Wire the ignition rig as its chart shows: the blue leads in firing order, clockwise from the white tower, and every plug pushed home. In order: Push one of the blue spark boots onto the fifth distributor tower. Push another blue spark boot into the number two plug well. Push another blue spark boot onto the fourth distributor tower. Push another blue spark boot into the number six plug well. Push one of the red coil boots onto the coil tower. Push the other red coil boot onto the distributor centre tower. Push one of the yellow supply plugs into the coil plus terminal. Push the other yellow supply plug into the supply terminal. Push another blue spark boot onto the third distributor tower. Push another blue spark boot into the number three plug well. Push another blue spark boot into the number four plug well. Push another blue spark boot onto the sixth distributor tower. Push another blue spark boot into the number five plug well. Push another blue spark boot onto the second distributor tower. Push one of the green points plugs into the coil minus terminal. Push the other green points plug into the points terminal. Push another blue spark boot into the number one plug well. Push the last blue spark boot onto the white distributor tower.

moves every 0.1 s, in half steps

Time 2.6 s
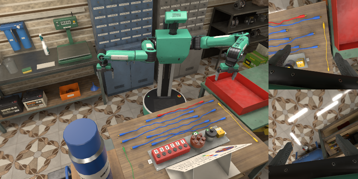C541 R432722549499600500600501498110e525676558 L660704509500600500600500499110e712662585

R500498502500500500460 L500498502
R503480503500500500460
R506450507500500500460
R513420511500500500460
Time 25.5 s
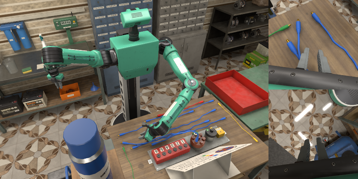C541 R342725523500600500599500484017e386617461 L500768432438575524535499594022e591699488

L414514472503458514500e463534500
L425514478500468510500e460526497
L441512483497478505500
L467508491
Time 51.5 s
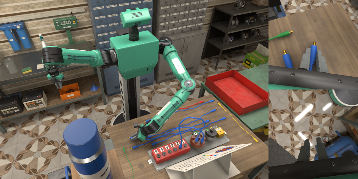C541 R343725523500600500599500484017e386617460 L488775435437577513520500598015e585696485

L528458444485520450500e426406455
L531460448484524448500e418416465
L538462450482524449500
L540464450478524450500
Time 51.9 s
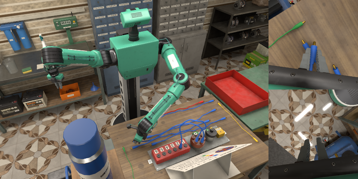C541 R342725523500600500599500484017e386617460 L495766421475596510537500593015e570678477

L544464451477524452500
L547464452475526452500e449468493
L549466454473526455500e467484497
L551470455471526455500e482496500
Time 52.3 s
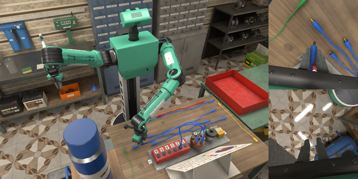C541 R342725523500600500599500484017e386617460 L504759411509599494554500584015e560669476

L556472458467524456500e489494498
L555474463466524459500e504498501
L554474467464526461500e516508500
L555482471465526465500e527514502
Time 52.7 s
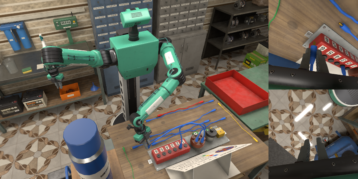C541 R342725523500600500599500484017e386617460 L516754402535588467568500573015e562669476

L557486473469526470500e533512503
L558492475472524476500e536506504
L553506480480518484500e528502504
L542518486490512492500e519506504
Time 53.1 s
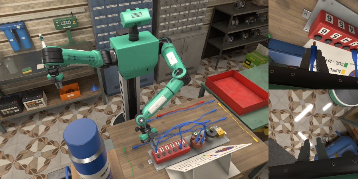C541 R343725523500600500599500484017e386617460 L528753396542572445579500561015e570669477

L523514495e509508502
Le504510501
hold
hold
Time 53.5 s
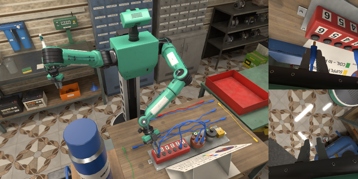C541 R342725523500600500599500484017e386617460 L531755395542571443581500559015e571671477

hold
hold
hold
L502500502
L504502499
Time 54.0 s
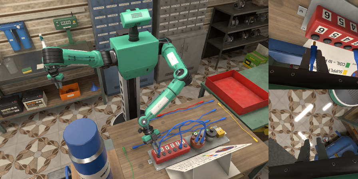C541 R342725523500600500599500484017e387617460 L531755395542571443581500559015e571671477

L504506499
L502508502
L500510502
L500508502e498518502
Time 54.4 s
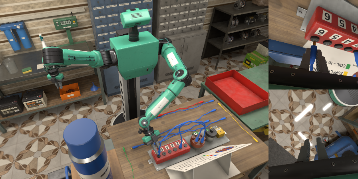C541 R342725523500600500599500484017e387617460 L531757395542571443581500559015e571672477

L502508502e503522503
L503510503
L501512504
L502510502
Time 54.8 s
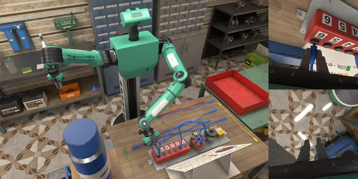C541 R342725523500600500599500484017e386617460 L531759395542571443581500559015e572675477

L502514502e498522502
L502514502
L502516502
L502518502
